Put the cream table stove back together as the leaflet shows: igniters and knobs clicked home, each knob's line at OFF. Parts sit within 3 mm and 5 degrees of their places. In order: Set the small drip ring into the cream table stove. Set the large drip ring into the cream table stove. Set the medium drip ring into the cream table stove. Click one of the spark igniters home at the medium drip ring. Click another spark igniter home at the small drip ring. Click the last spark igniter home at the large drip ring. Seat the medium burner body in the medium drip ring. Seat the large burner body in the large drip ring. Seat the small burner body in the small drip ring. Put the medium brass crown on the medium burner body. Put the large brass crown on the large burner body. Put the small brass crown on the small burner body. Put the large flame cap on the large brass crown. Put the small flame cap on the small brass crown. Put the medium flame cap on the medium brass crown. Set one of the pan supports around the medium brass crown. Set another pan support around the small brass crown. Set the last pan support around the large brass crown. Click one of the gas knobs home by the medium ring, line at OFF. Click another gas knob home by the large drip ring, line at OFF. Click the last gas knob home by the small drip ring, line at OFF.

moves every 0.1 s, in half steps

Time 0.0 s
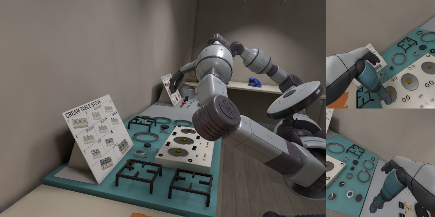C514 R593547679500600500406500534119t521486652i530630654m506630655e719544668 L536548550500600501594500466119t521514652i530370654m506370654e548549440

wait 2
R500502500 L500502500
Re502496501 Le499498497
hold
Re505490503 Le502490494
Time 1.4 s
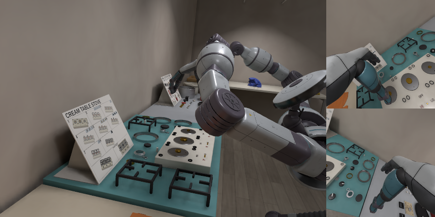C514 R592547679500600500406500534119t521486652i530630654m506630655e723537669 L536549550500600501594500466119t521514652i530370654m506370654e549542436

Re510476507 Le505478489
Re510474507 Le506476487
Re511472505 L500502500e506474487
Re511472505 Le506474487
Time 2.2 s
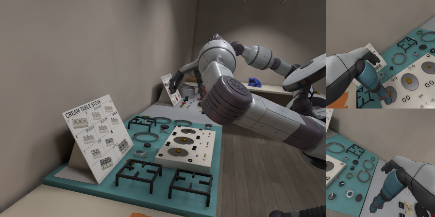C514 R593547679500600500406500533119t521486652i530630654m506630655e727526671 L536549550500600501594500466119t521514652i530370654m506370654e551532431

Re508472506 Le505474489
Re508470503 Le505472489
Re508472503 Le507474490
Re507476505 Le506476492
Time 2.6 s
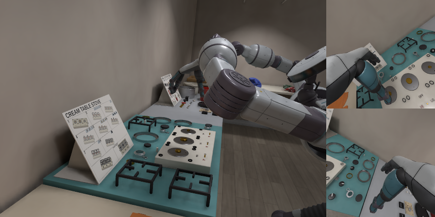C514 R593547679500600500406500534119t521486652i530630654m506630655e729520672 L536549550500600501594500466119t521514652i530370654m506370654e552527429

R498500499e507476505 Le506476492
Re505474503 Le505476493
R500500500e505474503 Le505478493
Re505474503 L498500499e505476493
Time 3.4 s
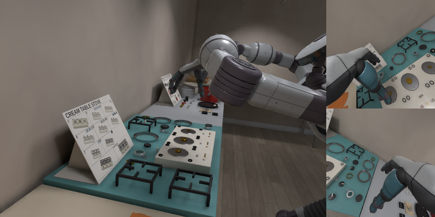C514 R592547679500600500406500533119t521486652i530630654m506630655e731509673 L536549550500600501594500466119t521514652i530370654m506370654e554517426

Re503468502 Le505472493
Re503472502 Le503474495
Re503474502 Le503478495
R500500500e502478501 L500498500e502480497
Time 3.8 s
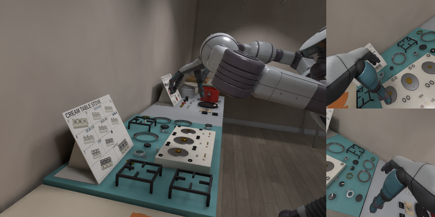C514 R592547679500600500406500533119t521486652i530630654m506630655e732503674 L536549550500600501594500466119t521514652i530370654m506370654e555511425

Re502478501 L500498500e504480498
Le504480498
R500496500e503482499 Le504484498
Re500482500 Le501490498
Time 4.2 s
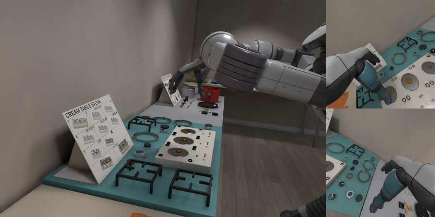C514 R592547679500600500406500533119t521486652i530630654m506630655e732499674 L536549550500600501594500466119t521514652i530370654m506370654e555508424

L500496500
R500498500e500488500 Le503488499
Re500492500
R500494500 L500494500
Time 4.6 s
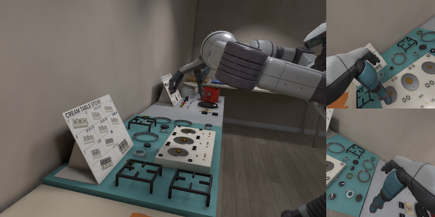C514 R592547679500600500406500533119t521486652i530630654m506630655e732497674 L536548550500600501594500466119t521514652i530370654m506370654e556506424

hold
R500500500 L500500500
hold
hold
R500498500
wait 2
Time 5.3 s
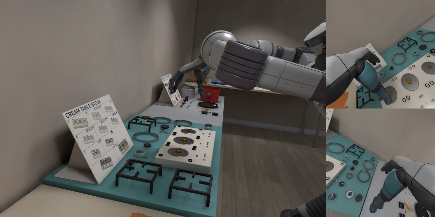C514 R593547679500600500406500533119t521486652i530630654m506630655e732496674 L536548550500600501594500466119t521514652i530370654m506370654e556506424

B501496501
B504491503
B507484506
B509478508
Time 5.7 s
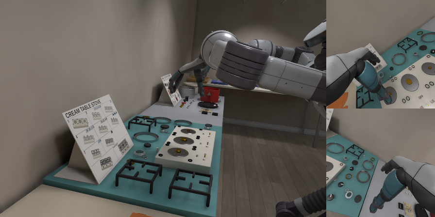C514 R591546681500600501405500533119t521486652i530630654m506630655e731496677 L536548551500600501594500467119t521514652i530370654m506370654e556506426

B511472510
B512468511
B514465512
B514463512
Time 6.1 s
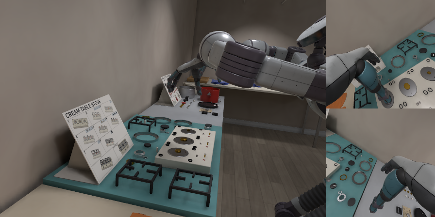C514 R585547691500600500405500530119t521486652i530630654m506630655e725496691 L534548560500600501595500470119t521514652i530370654m506370654e558506435

B515462513
B514463513
B514465512
B513468511
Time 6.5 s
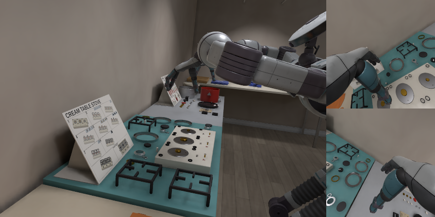C514 R578547704500600500404500526119t521486652i530630654m506630655e718496708 L531548570500600501596500473119t521514652i530370654m506370654e560506446

B511472509
B509478508
B506484506
B504490504
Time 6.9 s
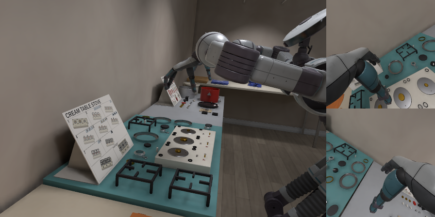C514 R573547711500600500403500524119t521486652i530630654m506630655e713496719 L529548577500600501597500475119t521514652i530370654m506370654e561506453

hold
hold
hold
hold
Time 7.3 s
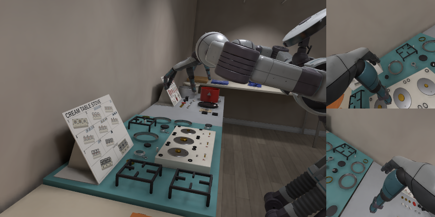C514 R573547711500600500403500524119t521486652i530630654m506630655e712496720 L529548577500600501597500476119t521514652i530370654m506370654e561506454

hold
hold
hold
R500500500
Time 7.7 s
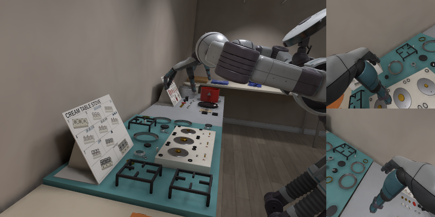C514 R573547711500600500403500524119t521486652i530630654m506630655e712496720 L529548577500600501597500476119t521514652i530370654m506370654e561506454

R502500501
R503502507500502500500
R505504511
R504506515497504501500e506510502
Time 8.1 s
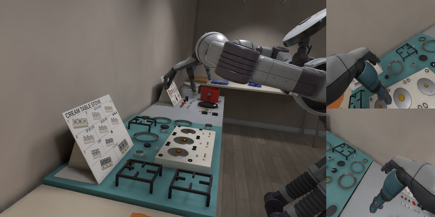C514 R573547712500600500403500525119t521486652i530630654m506630655e713498720 L529548577500600501597500476119t521514652i530370654m506370654e561506454

R506508516497504501500e509510501
R506508519497506501500e511516502
R508510520499506502500e511520502
R507510522498506503500e511522502
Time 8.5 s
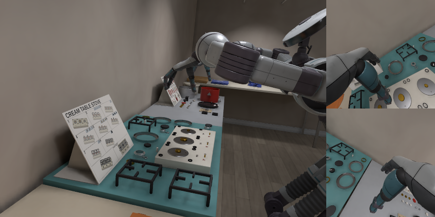C514 R574549716499600498404500528119t521486652i530630654m506630655e715501720 L529548577500600501597500476119t521514652i530370654m506370654e561506454

R509514523496506502500e511524502
R509518523494506501500e509530504
R506520523494506501500e509532504
R504522522496506502500
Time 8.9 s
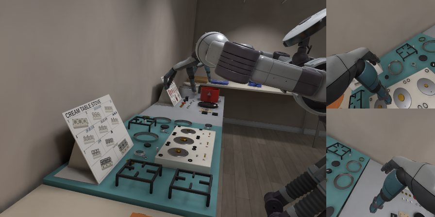C514 R576552721497600495405499532119t521486652i530630654m506630655e717507721 L529548577500600501597500476119t521514652i530370654m506370654e561505454

R504526522497506501500
R503526521494506501500
R501528520494508501500e498536503
R497530515494506501500e499546504
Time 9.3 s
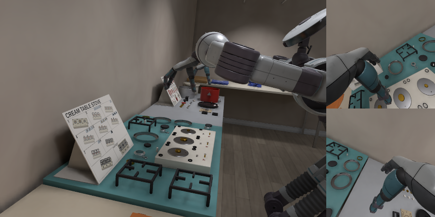C514 R576557725496600491407499537119t521486652i530630654m506630655e718514722 L529548577500600501597500476119t521514652i530370654m506370654e561506454

R494532513494506501500e489548505
R489532509494504501500e489544505
R487538505493504500500e484550506
R482534502493504500500e482546505
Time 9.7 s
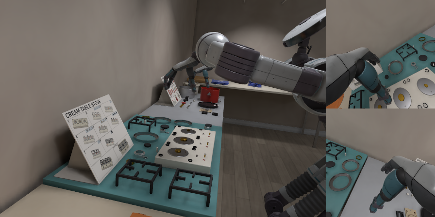C514 R575564727495599487408501540119t521486652i530630654m506630655e716524723 L529548577500600501597500476119t521514652i530370654m506370654e561506454

R478534497494502501500e479544503
R471534492494502501500e472542502
R467536487496500499500e467544502
R462530484496500499500e460538502
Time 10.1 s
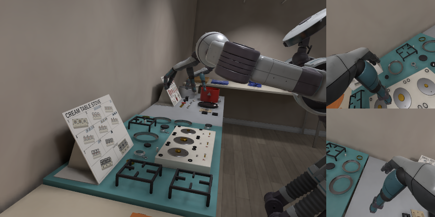C514 R569571726494598483409502541119t521486652i530630654m506630655e710533723 L529548577500600501597500476119t521514652i530370654m506370654e561505454

R461530478496498499500e458536501
R456526475e461532500
R454522471497498501500e452530499
R451520469498496499500e452524499
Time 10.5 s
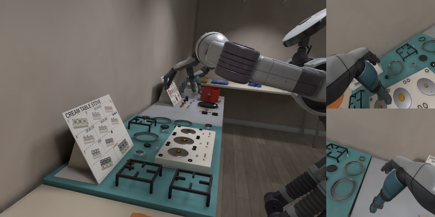C514 R561576721495598480408504540119t521486652i530630654m506630655e701540723 L529548577500600501597500476119t521514652i530370654m506370654e561506454

R450516466500496500500e448518498
R448514462501496498500e446516497
R447508461503494499500e445512496
R447504461503494499500e443508495
